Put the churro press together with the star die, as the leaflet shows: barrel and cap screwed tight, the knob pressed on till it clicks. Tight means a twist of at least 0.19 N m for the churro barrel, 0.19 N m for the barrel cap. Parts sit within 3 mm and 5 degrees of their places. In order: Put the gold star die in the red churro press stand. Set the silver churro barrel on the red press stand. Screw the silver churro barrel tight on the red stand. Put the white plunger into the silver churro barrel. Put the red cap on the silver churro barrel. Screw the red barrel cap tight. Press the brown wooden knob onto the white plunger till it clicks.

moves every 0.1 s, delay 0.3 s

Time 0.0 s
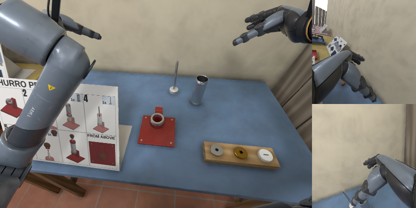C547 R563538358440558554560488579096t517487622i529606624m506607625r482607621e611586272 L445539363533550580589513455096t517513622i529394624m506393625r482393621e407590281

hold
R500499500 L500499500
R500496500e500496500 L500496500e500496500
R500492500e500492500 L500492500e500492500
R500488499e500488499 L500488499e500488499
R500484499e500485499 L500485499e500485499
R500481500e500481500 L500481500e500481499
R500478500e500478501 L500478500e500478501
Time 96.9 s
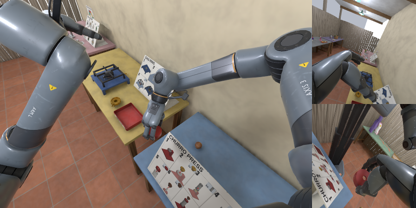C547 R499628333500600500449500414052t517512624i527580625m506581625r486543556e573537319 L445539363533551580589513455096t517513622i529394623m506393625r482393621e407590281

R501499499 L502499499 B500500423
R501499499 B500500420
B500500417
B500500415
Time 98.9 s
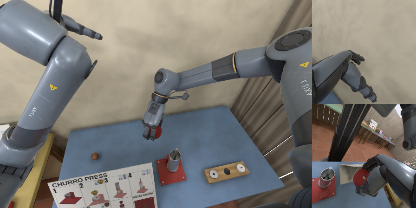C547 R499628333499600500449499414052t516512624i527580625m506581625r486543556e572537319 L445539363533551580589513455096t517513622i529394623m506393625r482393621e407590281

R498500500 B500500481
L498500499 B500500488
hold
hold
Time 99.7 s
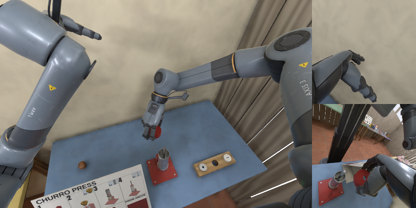C547 R498628333500600500449499414052t516512624i527580625m506581625r486543556e572537319 L445539363533551580589513455096t517513622i529394623m506393625r482393621e407591281

R507497493500495500500
R514496486500489500500
R518498480500482500500
R520504479500477500500
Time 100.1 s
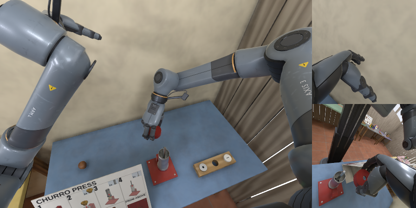C547 R499628332500600500451499413052t516512624i527580625m506581625r486543556e573537319 L445539363533551580589513455096t517513622i529394623m506393625r482393621e407590281

R518514481500475500500
R513523486499476499500
R507525493499482499500
R502522498500490500500
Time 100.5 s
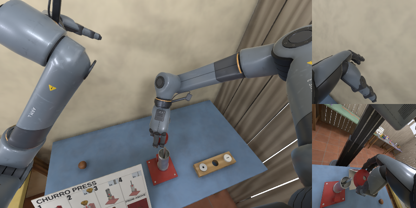C546 R508631323499600500485500401052t516512624i527580625m506581625r486543556e574536319 L445539363533550580589513455096t517513622i529394623m506393625r482393621e407591281

R500513499
R500504499
hold
hold
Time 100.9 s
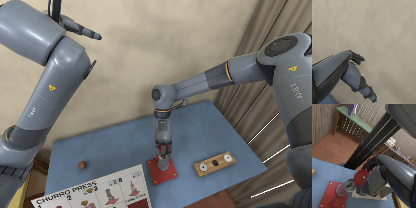C547 R509639322500600499498499400052t516512624i527580625m506581625r486543556e570541320 L445539363533551580589513455096t517513622i529394623m506393625r482393621e407590281

R502505500
R503510501
R502516501
R501518501
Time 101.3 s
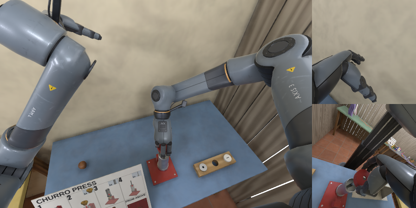C546 R509640322499600499498499400052t516512624i527580625m506581625r486543556e570541321 L445539363533550580589513455096t517513622i529394623m506393625r482393621e407591281

R501521500
R500521500
R500520499
R500516499
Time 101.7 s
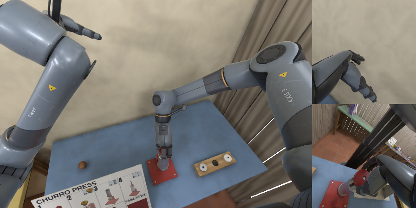C547 R510648322500600499498499400052t516512624i527580625m506581625r486543556e568546321 L445539363533551580589513455096t517513622i529394623m506393625r482393621e407590281

R500510499
hold
hold
R500499500
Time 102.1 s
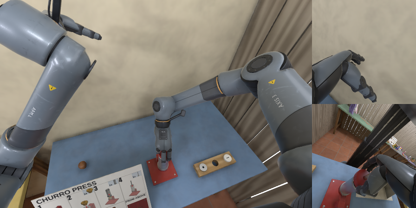C547 R510655322500600499498499400052t516512624i527580625m506581625r486543556e566551321 L445539363533551580589513455096t517513622i529394623m506393625r482393621e407590281

hold
R500501501
R500503501
R500505501
R500505500
R500505499e495499501
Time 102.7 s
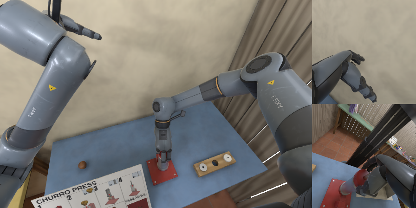C547 R510655322500600499498499400052t516512624i527580625m506581625r486543556e566552322 L445539363533551580589513455096t517513622i529394623m506393625r482393621e407591281

R500504499e496500501
R500504500
R500500500
hold
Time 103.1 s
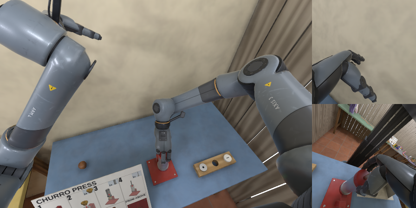C547 R510657322500600499498499400051t516512624i527579625m506581625r486543556e565552322 L445539363533551580589513455096t517513622i529394623m506393625r482393621e407591281

R500500500t504530494
hold
hold
hold
